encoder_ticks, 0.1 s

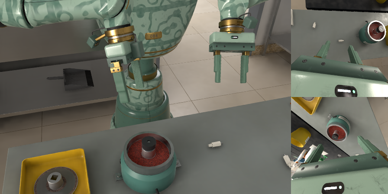R joints 69 44 -76 121 -160 101 162, 456 -147 208, 41 10 -91, -81 50 -31, 110. L joints 84 44 -102 126 61 -81 -78, 453 125 193, 56 -17 -81, -27 -96 2, 58. Torso joints 438. Camera 1011 -269 620, -77 21 -61, 27 96 1
2830,2544,1186,3426,233,3200,3892,110,3005,2550,886,3483,2740,1132,1165,58,438

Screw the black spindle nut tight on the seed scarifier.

done
